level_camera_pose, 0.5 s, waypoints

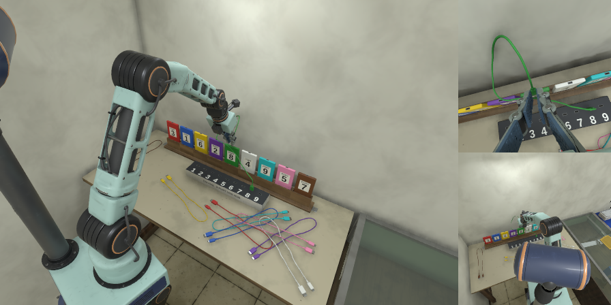R 28 659 916, 25 88 40, 85 0 -52, 11. Base. Camera 865, 2 62 78, 100 -3 0
R507665479525588540585500448011 B500500500

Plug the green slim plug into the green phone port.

R507667479523590536585499448000
